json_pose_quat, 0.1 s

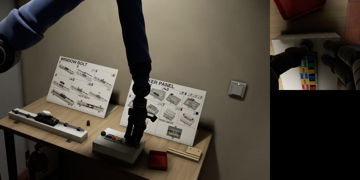R 100 -787 106, 1 0 -100, -80 60 -1, 22, tips 0 -23 177, 15 22 178, -15 21 178. Base. Camera -966 -582 829, 90 -15 -40, -12 -99 9
{"arm": {"position": [0.100, -0.787, 0.106], "rotation": [0.002, -0.448, 0.894, -0.003], "gripper": 0.022, "thumb": [0.000, -0.023, 0.177], "index": [0.015, 0.022, 0.178], "middle": [-0.015, 0.021, 0.178]}, "base": [0.000, 0.000, 0.000]}

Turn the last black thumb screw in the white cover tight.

{"arm": {"position": [0.097, -0.794, 0.105], "rotation": [0.004, -0.624, 0.781, -0.006], "middle": [-0.015, 0.021, 0.179]}}
